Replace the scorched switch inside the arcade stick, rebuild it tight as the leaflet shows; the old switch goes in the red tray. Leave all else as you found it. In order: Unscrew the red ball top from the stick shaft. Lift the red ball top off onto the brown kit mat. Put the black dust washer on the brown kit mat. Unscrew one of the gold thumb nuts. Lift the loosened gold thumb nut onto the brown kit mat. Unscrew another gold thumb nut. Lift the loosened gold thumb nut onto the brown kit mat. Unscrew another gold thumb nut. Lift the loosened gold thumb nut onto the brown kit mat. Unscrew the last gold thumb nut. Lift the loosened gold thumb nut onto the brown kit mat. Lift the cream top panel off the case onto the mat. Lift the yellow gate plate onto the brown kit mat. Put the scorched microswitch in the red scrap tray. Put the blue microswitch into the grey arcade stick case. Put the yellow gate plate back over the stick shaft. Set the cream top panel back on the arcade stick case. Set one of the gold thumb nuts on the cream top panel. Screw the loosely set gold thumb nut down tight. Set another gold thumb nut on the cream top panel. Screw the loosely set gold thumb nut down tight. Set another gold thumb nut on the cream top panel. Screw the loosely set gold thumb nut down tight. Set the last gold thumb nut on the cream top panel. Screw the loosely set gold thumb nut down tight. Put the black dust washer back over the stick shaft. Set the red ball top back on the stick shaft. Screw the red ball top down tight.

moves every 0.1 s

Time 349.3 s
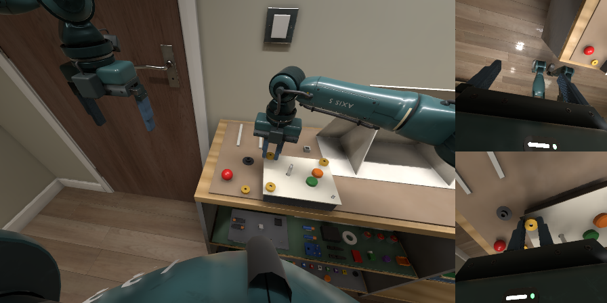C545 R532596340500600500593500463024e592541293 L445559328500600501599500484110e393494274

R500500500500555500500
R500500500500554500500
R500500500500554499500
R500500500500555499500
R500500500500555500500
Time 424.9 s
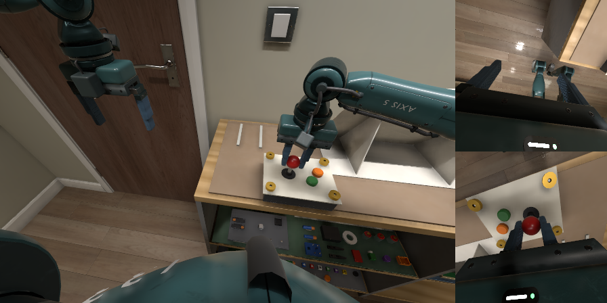C545 R543587325499600500402499521032e607539284 L445559328500600501599500484110e393494274

R499500500500512500500
R500500500499506500514
R500500500500504501509
R500500500500503501500
hold
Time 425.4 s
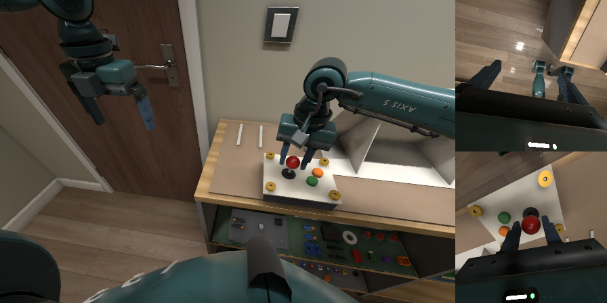C545 R542587325499600500405499531041e607539284 L445559328500600501599500484110e393494274

hold
hold
R500488500
R501475499
R507468493 L500500500
R515467485500500500529
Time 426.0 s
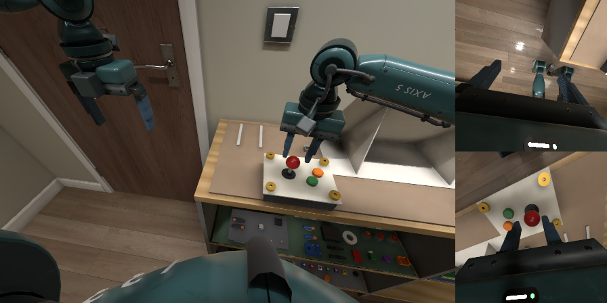C545 R544578323499600500405499531041e608535283 L445559328500600501599500484110e393494273

R525472473
R532478465
R535482463
R533484465
R526488472
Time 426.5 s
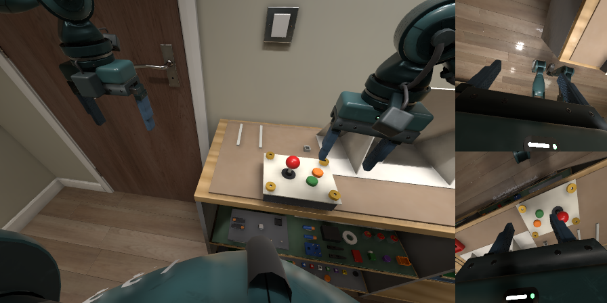C545 R560565306498600501405498531070e622531267 L445559328500600501599500484110e393494274

R518491481
R509496490
hold
hold
R500500500
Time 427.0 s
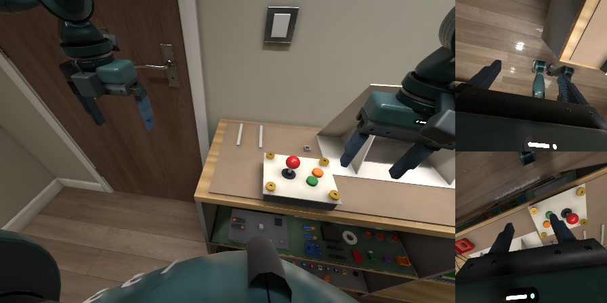C545 R565563301499600500405499531070e626531261 L445559328500600501599500484110e393494274

hold
hold
hold
hold
hold
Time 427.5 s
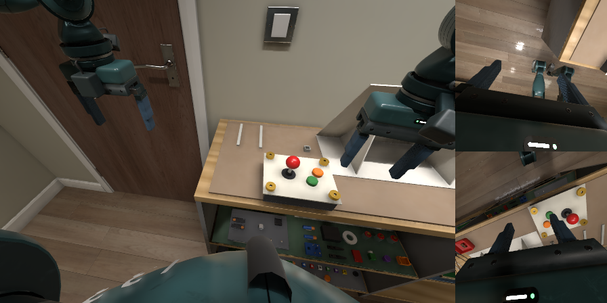C545 R565563301499600500405499531070e626531261 L445559328500600501599500484110e393494274

done
